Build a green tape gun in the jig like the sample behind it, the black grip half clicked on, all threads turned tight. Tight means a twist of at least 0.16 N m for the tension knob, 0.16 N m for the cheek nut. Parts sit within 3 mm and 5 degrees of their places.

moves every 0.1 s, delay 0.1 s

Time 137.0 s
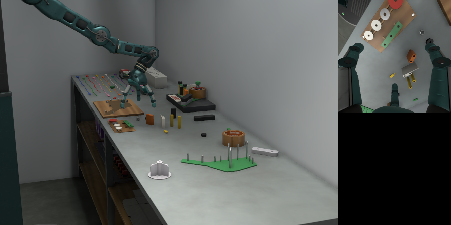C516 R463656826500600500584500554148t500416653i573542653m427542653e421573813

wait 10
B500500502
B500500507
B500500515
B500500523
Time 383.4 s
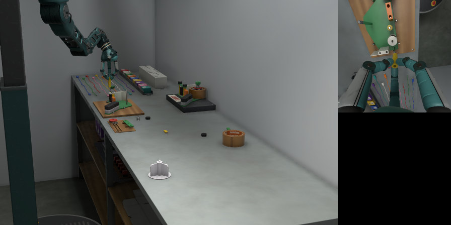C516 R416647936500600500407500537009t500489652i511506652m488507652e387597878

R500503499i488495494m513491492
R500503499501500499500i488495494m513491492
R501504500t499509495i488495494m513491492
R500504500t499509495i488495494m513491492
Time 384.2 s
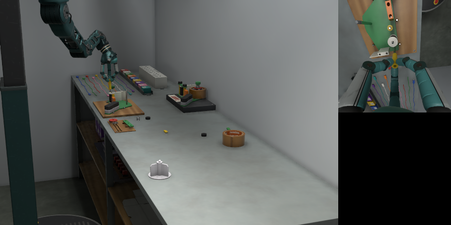C516 R416651936501600501407500537009t500489652i511506652m488507652e387599877

R500525500i488495494m513491492
R500530499i488495494m513491492
R501524500t499509496i488495494m513491493
R500519500t499509496i488495494m513491492
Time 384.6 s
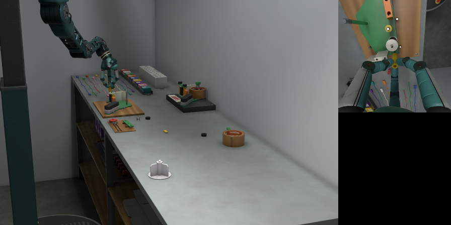C516 R416662936501600501407500537009t500489651i511506652m488507652e387599877

R500511500t499509496i488495494m513491492
R500506500t499509495i488495494m513491492
R500503500t499509495i488495494m513491492
Rt499509495i488495494m513491492
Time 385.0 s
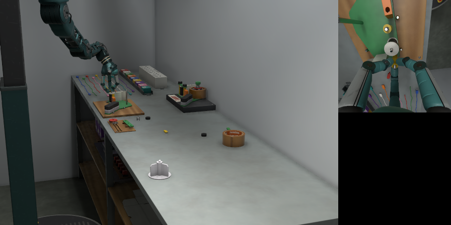C516 R416666936501600501407500537009t500489652i511506652m488507652e387598878

Rt499509496i488495494m513491492
Rt499509496i488495494m513490492
Rt499507497i491497496m510493494
Rt500502499i497499499m504497498
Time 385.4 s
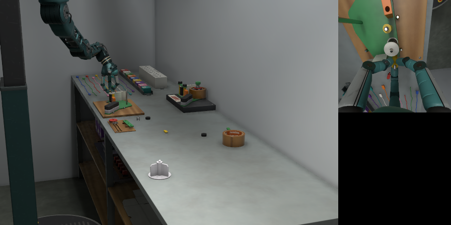C516 R416667936501600501407500537009t500489652i511506652m488507652e387598878

Rt500499500i501500500m499500500
Rm499501500
Rt500498500i501501500m499501500
Rt500498499i502501499m498501499
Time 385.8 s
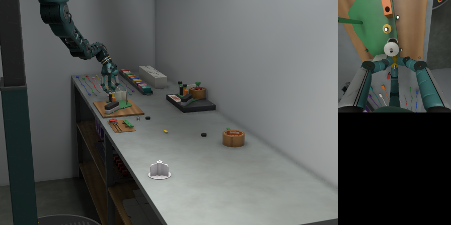C516 R416667936501600501407500537013t500487652i513507652m486508652e387598878

Rt500494500i505503500m495503500
Rt500494500m496502500
hold
Rt500498500
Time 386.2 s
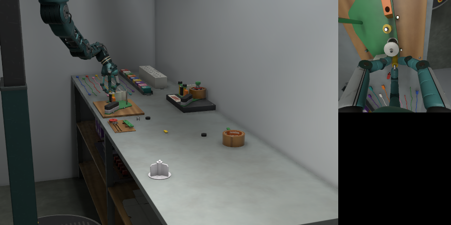C516 R416667936501600501407500537023t500481652i517510652m482510652e387598878

hold
hold
R500490500t500494500i506503500m495503500
R500481499t500490500i509505500m492505500
R504475493500501500500
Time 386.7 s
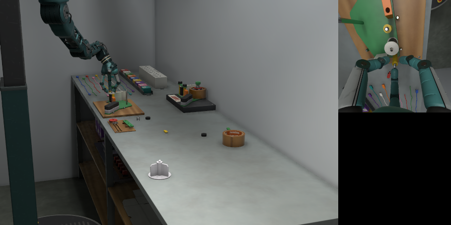C516 R416663936501600501407500537035t500474652i522513652m478513652e387599877

R510475485500502500500
R519483471500503500500
R527494458499504500500
R531504448499505501500
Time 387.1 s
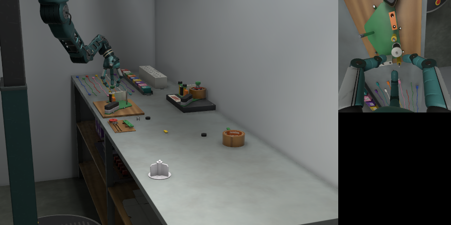C516 R423656925501600501409500541044t500470652i526515652m474515652e390608868

R531508444500505501500
R529510442500505500500
R526511442499506500500
R524511441499506500500
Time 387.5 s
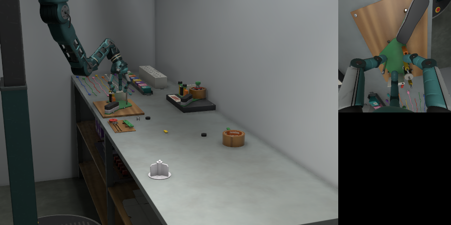C516 R436660901500600502412499548044t500470652i526515652m474515652e393620851

R522511441499506500500
R520512440499506500500
R518512439499505500500
R516511438499505500500
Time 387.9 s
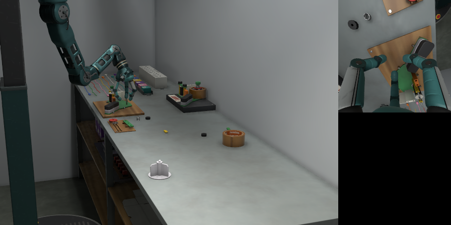C516 R444664876500600501416499555044t500470652i526515652m474515652e393627835

R514511438499506499500
R511512439499506499500
R509512438499506500500
R506512440499506500500
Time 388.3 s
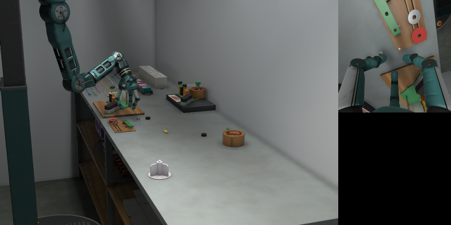C516 R450669850500600501421500562044t500470652i526515652m474515652e387632820

R504512446499506500500
R502511460499504500500
R501510475500503500500
R501509488
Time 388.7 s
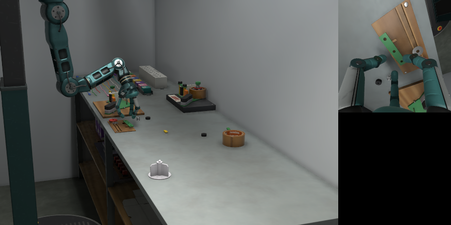C516 R451674832499600501425499567044t500470652i526515652m474515652e382633813

R500507495
R500504499
hold
hold
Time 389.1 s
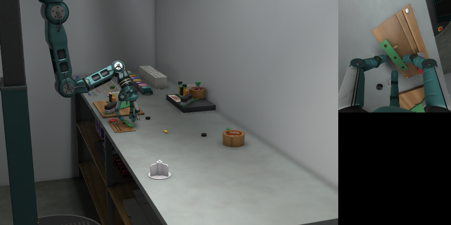C516 R451676831500600501426499567044t500470652i526515652m474515652e381633813

R500501500
hold
hold
hold
R500506500
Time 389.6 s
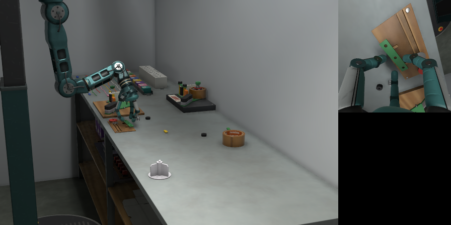C516 R451676831500600500426499567044t500470652i526515652m474515652e381633813

R500513500
R500513500499500500500
R500509501
R500504501500500499500
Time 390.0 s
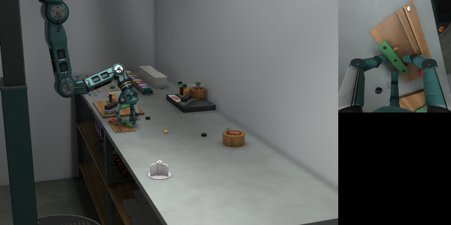C516 R451680831499600500426500567044t500470652i526515652m474515652e380633813

hold
hold
Rt500502500i498499500m502499500
Rt500504500i496498500m504498500
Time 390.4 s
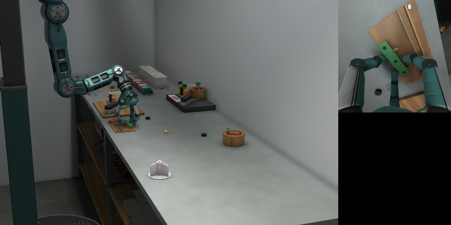C516 R451681831500600500426500567044t500470652i526515652m474515652e380633812

Ri496498500
Rt500504500i496498500m504498500
Rt500504500i496498500m504498500
Rt500504500i496498500m504498500
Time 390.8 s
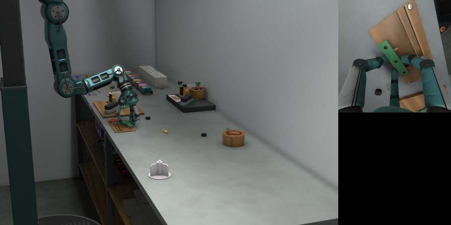C516 R451681831500600500426500567033t500475652i522513653m478512652e380633812

Rt500504500i499500500m504498500
Rt500501500i497498499m502499499
Rt500504498i491495496m506496497
Rt500508496i486492493m511494494
Rt500509496i485492493m512493494
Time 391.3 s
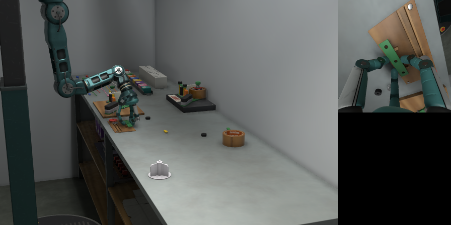C516 R451681831500600500426500567029t500478652i521512652m481511652e380633812

hold
hold
R500495500
R500489500
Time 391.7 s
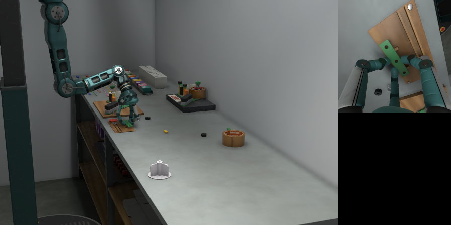C516 R451681831500600500426500567024t500481650i521512653m485508650e380633812

R500482500
R501476501
R506464507
R511454515
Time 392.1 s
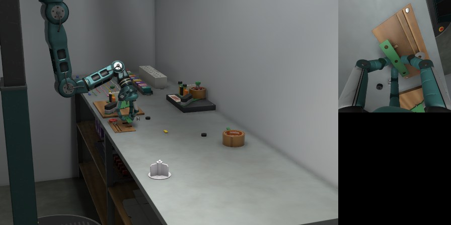C516 R451672831500600500426500567024t500481650i521512653m485508650e383633814

R517453528
R521459540
R521471552
R517481559
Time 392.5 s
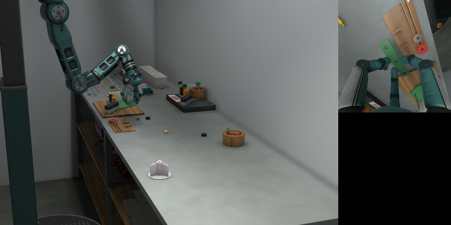C516 R459654845501600500426501567024t500481650i521512653m485508650e399628827

R510490564500500501500
R503496565
R494502565
R487505564
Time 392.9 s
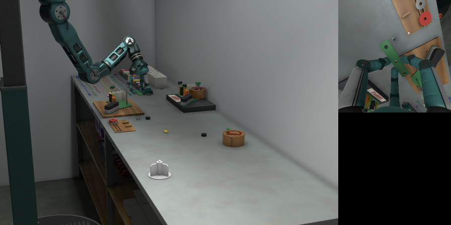C516 R462651871500600499426500567024t500481650i521512653m485508650e406619843

R480506562
R475505560
R469505557
R464505554
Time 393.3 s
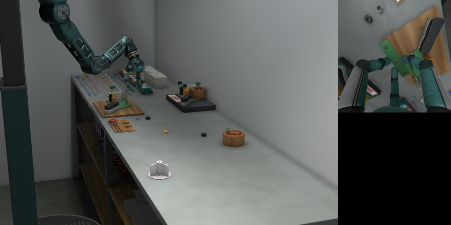C516 R452653897500600499426500567024t500481650i521512653m485508650e404612858

R459506551500499501500
R456505548
R454505543
R455505538
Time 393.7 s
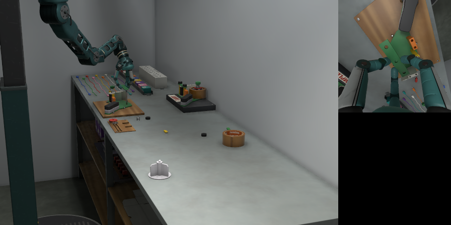C516 R435655918499600498425500566024t500481650i521512653m485508650e397603871

R464506527
R475506517
R487507509
R495505504
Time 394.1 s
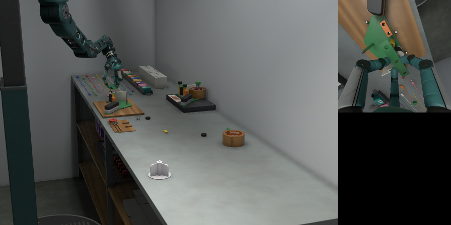C516 R421658928499600499425500566024t500481650i521512653m485508650e391597877

R498504501
hold
R500501500
hold
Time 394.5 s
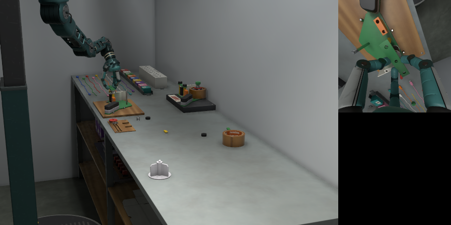C516 R420660929499600499425500566024t500481650i521512653m485508650e391597877

hold
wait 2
R500501500500501501500
hold
R501501500499501501500
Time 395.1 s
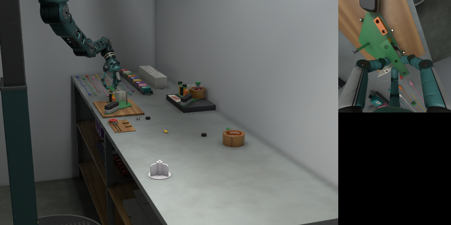C516 R420660929498600499426499567024t500481650i521512653m485508650e392596878

R501501500
R501501500499501502500
hold
R501501500499501502500
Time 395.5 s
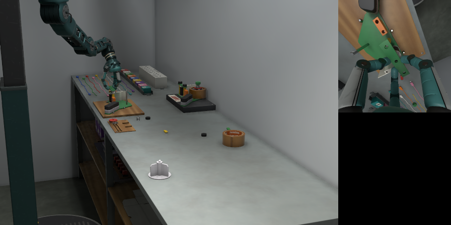C516 R420660929496600498427499568024t500481650i521512653m485508650e393594879

hold
R501502500
R500505500
R500506500
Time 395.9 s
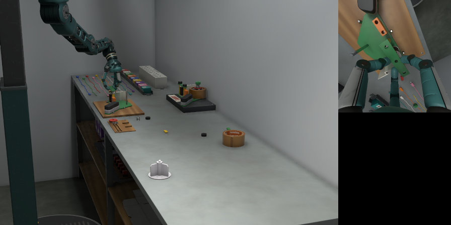C516 R420661929495600497427498568024t500481650i521512653m485508650e393592880

R500505500
R500505500
R500505500
R500504500
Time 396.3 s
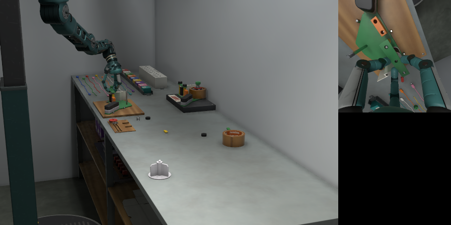C516 R420664929495600497427498568024t500481650i521512653m485508650e394591881

hold
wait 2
Rt500504498i487492494m506497497
Rt500498500i493496497m499500500
Rt500492502i501501499m492505502
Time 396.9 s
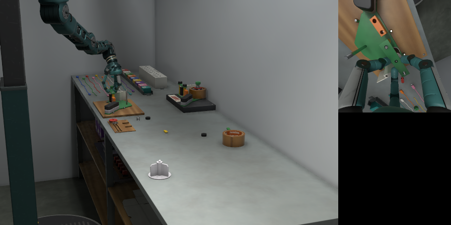C516 R420664929495600497427498568024t500481650i521512653m485508650e394590881

Rt500490502i504502500m490506503
Rt500491502i504502500m490506503
Rt500496501m494503501
Rm498501500
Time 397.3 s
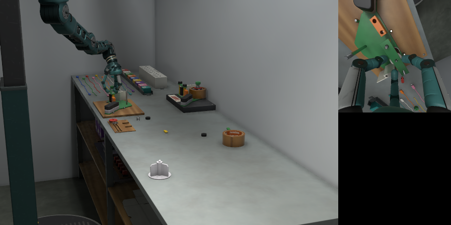C516 R420664929495600497427498568042t500470653i525514653m475514653e394590881

hold
Rt500501500
Rm501500500
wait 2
R502491499t500499500
R505482498
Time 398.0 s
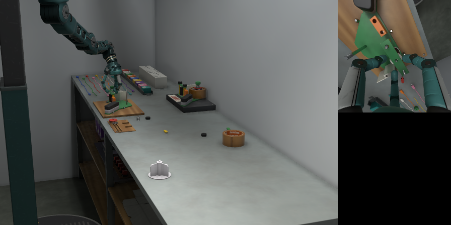C516 R421663929495600497427498568042t500471653i526515653m475515652e394591881

R516475492500499500500
R528472486500498500500
R541478477500498499500
R548487471500497499500
